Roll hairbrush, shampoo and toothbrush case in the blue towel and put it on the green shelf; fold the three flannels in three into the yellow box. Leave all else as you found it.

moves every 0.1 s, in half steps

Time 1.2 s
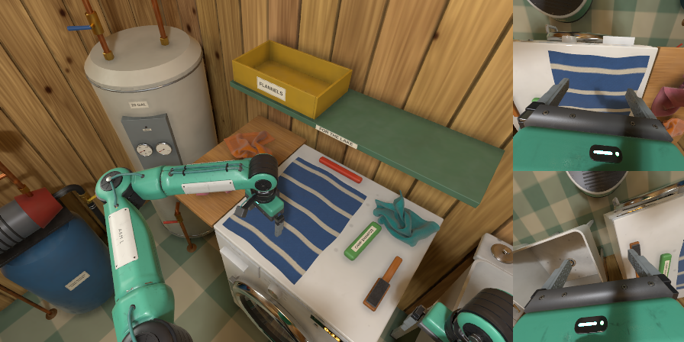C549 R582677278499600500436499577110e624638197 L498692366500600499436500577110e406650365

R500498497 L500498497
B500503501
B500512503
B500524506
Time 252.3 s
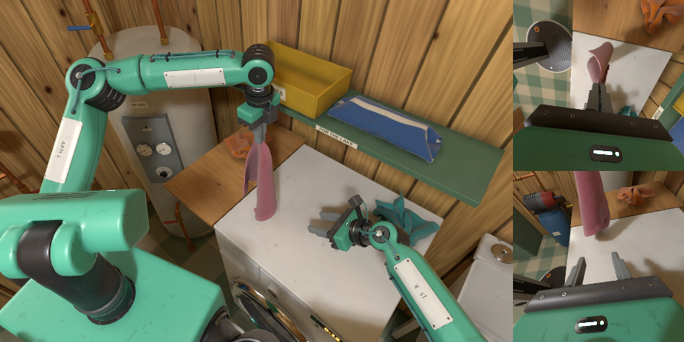C549 R535686362437553556567500575050e586648240 L496638396499600500567501575002e404592396

hold
hold
hold
hold
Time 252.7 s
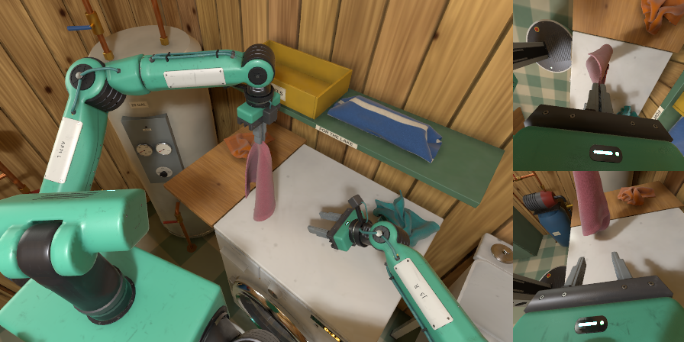C549 R535686362437553556567500575050e586648240 L496638396499600500567501575002e404592396

hold
hold
hold
hold
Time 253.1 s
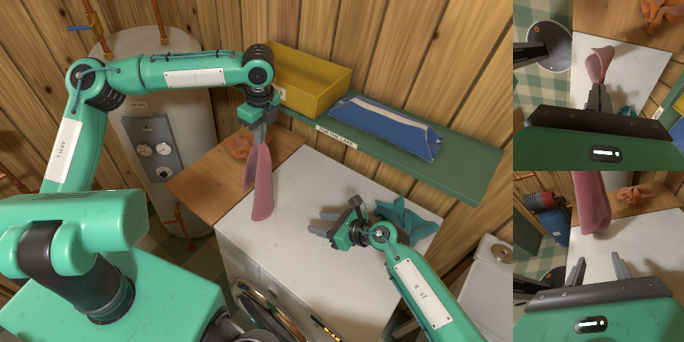C549 R535686362437553556567500575050e586648240 L496638396499600500567501575002e404592396

hold
hold
hold
hold
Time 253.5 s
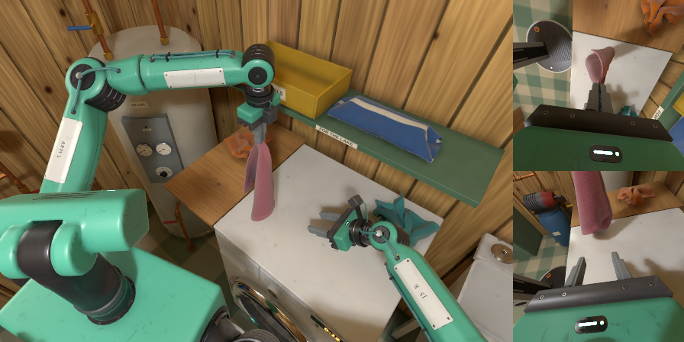C549 R535686362437553556567500575050e586648240 L496638396499600500567501575002e404592396

hold
hold
hold
hold
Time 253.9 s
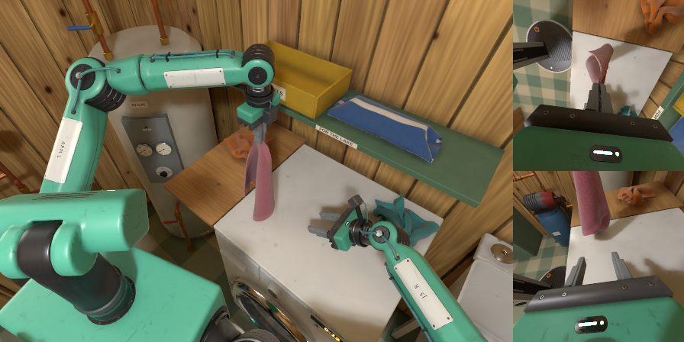C549 R535686362437553556567500575050e586648240 L496638396499600500567501575002e404592396

hold
hold
hold
hold
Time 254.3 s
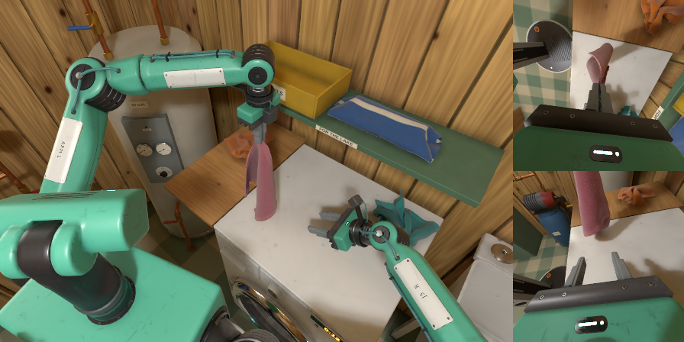C549 R535686362437553556567500575050e586648240 L496638396499600500567501575002e404592396

hold
hold
hold
hold
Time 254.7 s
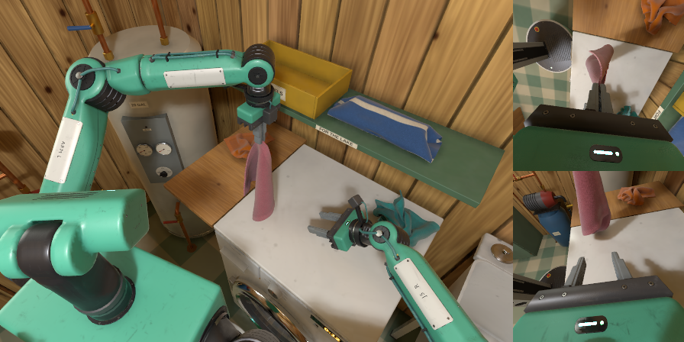C549 R535686362437553556567500575050e586648240 L496638396499600500567501575002e404592396

hold
hold
hold
hold
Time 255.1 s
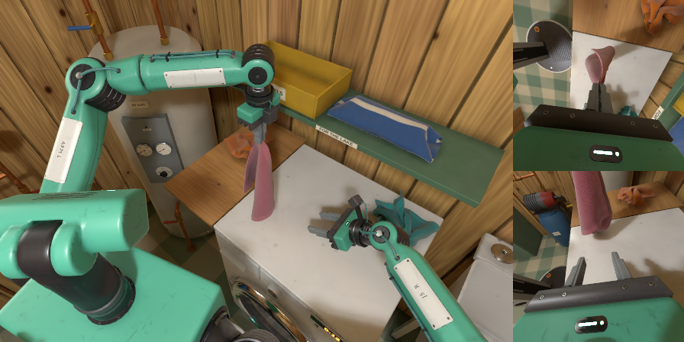C549 R535686362437553556567500575050e586648240 L496638396499600500567501575002e404592396

hold
hold
hold
hold
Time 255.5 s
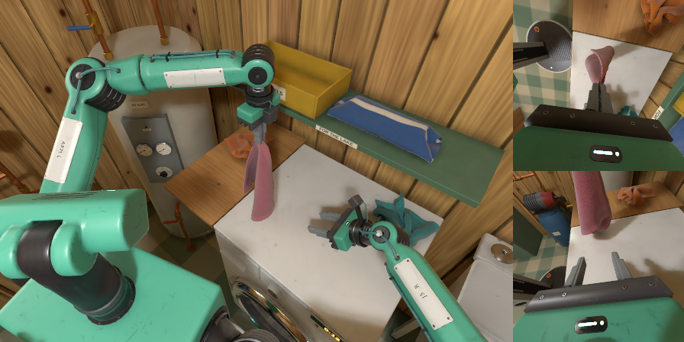C549 R535686362437553556567500575050e586648240 L496638396499600500567501575002e404592396

hold
hold
hold
hold
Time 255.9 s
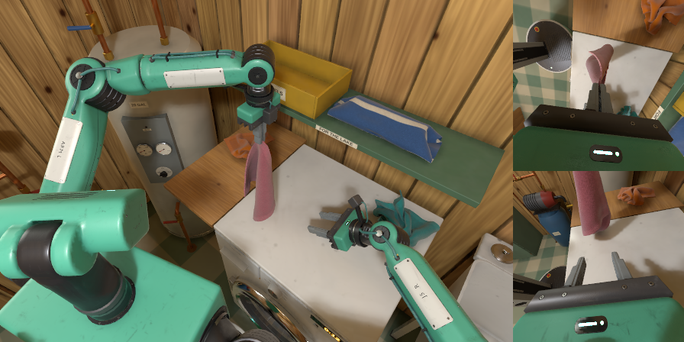C549 R535686362437553556567500575050e586648240 L496638396499600500567501575002e404592396

hold
hold
hold
hold
hold
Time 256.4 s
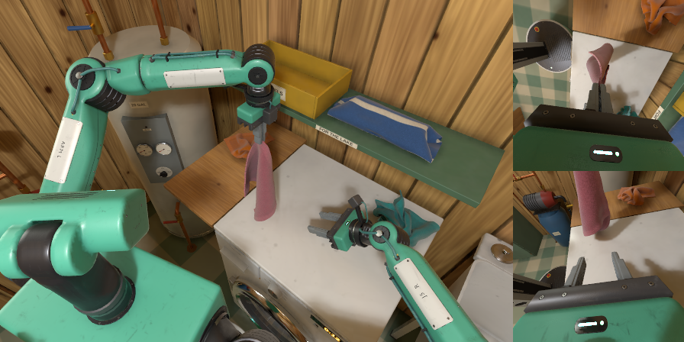C549 R535686362437553556567500575050e586648240 L496638396499600500567501575002e404592396

R496498499500500503500 L496498499499494502500
R493500499502500504500 L494496501500486500500
R493500499505500504500 L496496502500480500500
R490500499505500504500 L494494501500478500500
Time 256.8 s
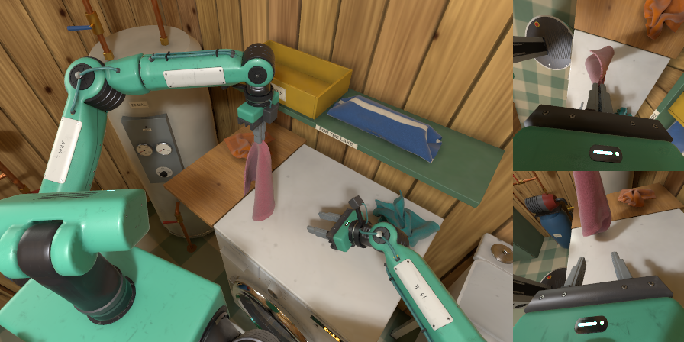C549 R535687362436551557567500575050e586649240 L496638396499600500559501580002e403591396

R488500498505500504500 L494494501500476500500
R490500499505500504500 L494494501500474500500e499490492
R490498499503500505500 L494494501500474500500
R488500498503500505500 L494494501500476500500
